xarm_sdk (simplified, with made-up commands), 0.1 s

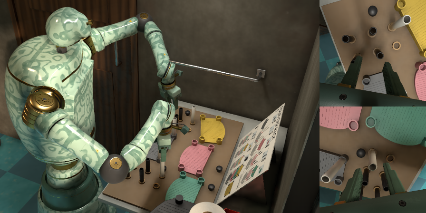R 467 -109 140, 1 -1 -100, 24 -97 1, 40. L 480 230 143, 16 15 -98, 69 -72 1, 40. Base. Camera 552 -1130 1114, -8 81 -59, 99 11 2
right.set_servo_cartesian([466.6, -109.1, 140.5, 179.3, -0.5, 14.0])
right.set_gripper_position(307)
left.set_servo_cartesian([479.9, 230.2, 143.3, 179.6, -12.6, 43.8])
left.set_gripper_position(308)
base.move(0.0, 0.0, 0.0)

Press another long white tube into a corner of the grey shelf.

right.set_servo_cartesian([467.1, -109.0, 136.9, 179.4, -0.5, 14.0])
left.set_servo_cartesian([480.0, 230.0, 143.3, 179.6, -12.6, 43.9])
